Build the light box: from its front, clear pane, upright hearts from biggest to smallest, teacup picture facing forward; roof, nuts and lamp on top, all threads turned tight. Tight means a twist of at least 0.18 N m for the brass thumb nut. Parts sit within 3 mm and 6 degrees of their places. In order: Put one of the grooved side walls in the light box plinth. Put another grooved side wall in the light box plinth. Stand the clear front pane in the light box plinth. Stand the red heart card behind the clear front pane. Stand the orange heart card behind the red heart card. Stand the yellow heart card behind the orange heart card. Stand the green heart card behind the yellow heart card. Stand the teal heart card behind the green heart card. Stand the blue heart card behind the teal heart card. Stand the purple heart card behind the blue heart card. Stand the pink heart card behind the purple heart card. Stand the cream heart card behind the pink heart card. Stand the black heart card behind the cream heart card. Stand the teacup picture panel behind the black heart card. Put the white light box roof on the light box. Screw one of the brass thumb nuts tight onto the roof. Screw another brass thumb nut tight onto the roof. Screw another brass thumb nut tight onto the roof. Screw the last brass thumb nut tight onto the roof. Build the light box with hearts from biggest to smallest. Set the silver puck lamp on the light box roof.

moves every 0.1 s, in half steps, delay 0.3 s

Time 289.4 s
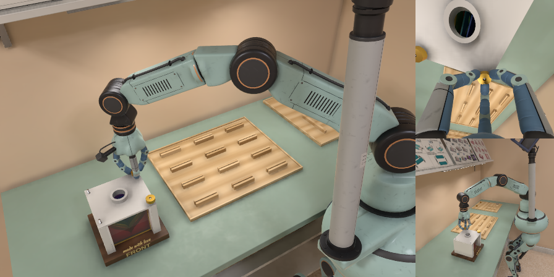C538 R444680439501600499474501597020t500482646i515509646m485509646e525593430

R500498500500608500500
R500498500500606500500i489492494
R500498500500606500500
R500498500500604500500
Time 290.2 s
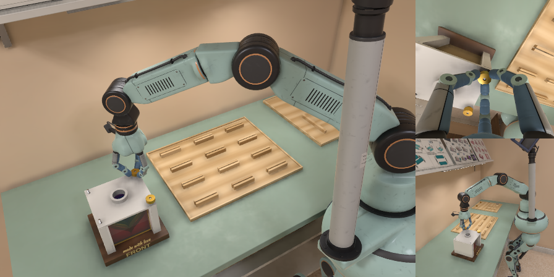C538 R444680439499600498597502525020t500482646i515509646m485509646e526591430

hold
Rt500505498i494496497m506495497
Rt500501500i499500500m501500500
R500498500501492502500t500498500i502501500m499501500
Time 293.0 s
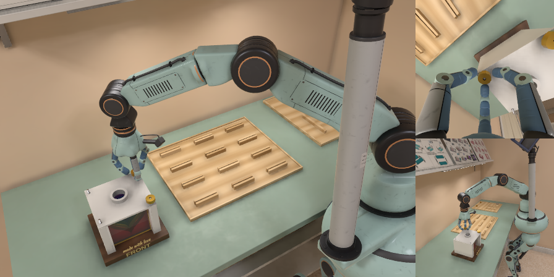C538 R444680439500600502461502408033t500476647i521512647m479512646e526591429

R500500500502382499500
R500500500502380499500
R500500500500378500500
R500500500500404500500
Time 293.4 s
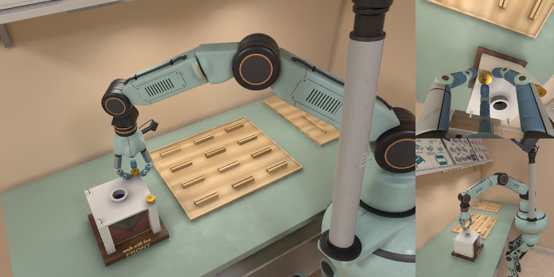C538 R444680439498600501547502412033t500476647i521512647m479512646e526591429

R502500499500450500500
R502500499500486500500
R500500500
hold
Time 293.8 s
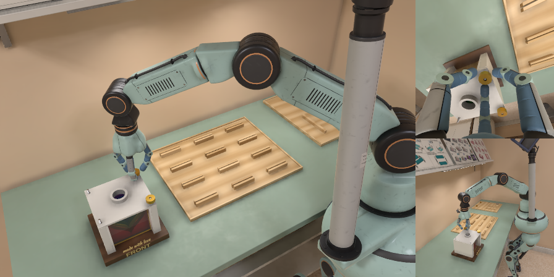C538 R444680439498600500594502466033t500476647i521512647m479512646e527591430

Rt500506500i495497500m504497500
R500500500500502500500
R500500500500504500500t500506500i495497500
R497500499500506500500t500506500i495497500m504498500
R499500498500510500500t500501499i497498499m504498500
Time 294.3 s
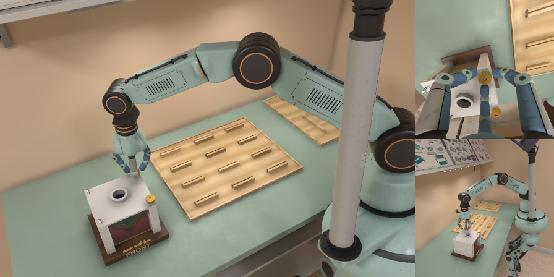C538 R444680439498600500596502472029t500478647i519511647m480511647e527590430

R500500500500516500500i499499499m502499500
R500500500500536500500t500509496i488493494m509494495
R500500500500570500500t500518492i478489488m518489489
R500500500500592500500t500518492i477489487m519488488
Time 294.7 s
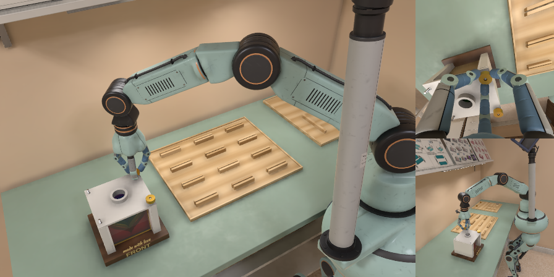C538 R443680439498600500594502467022t500482648i517510648m483510647e527591429

R499500498500600500500t500517491i477489486m520487487
R499500498500602500500t500519490i474488484m522485485
R499498498498602501500t500521488i472487481m524483482
R499498498499602503500i470487480m525483481
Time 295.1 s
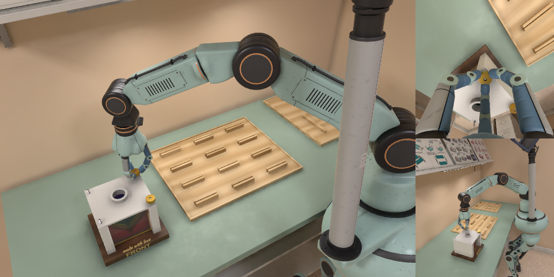C538 R444680440498600501570502429019t500484646i516508647m485510646e526591429

R499498498501600502500
R497498499500602500500
R497498499500602500500
R498498501500600500500i470489481m525483482
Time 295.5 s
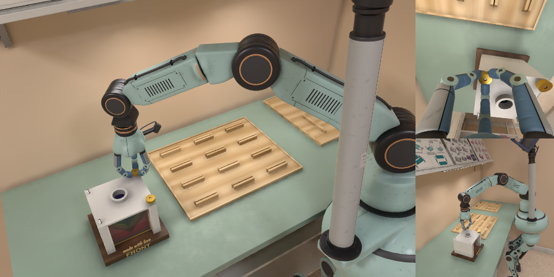C538 R444680440499600502493502400018t500484646i516507646m485510646e526591429

R498498501500600500500
R498498501499600503500
R498498501501600502500
R499498503500602500500
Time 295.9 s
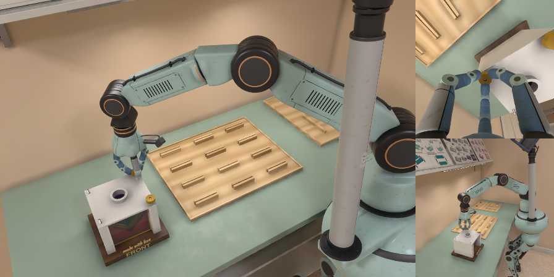C538 R444680439501600502426502432018t500484646i515507646m485510646e525593429

R499498503500602500500m525482481
R499498503501602502500
R499498503501602502500
R499498503498592501500
